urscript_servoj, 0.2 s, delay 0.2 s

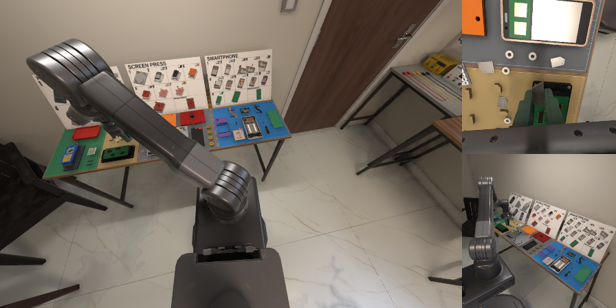R joints -61 60 62 0 58 133, 425 514 867, 0 0 -100, -95 -31 0, 15. Torso joints 488. Base. Camera -100 -1 1514, 52 -3 -85, -6 -100 0
servoj([-1.0564, 1.0487, 1.0867, -0.0028, 1.0060, 2.3127])
rq_move(220)
set_torso([0.488])
set_base([0.000, 0.000, 0.0000])

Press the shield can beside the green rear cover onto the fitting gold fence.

servoj([-1.1497, 1.1723, 0.8705, -0.0004, 1.0973, 2.5630])
rq_move(236)
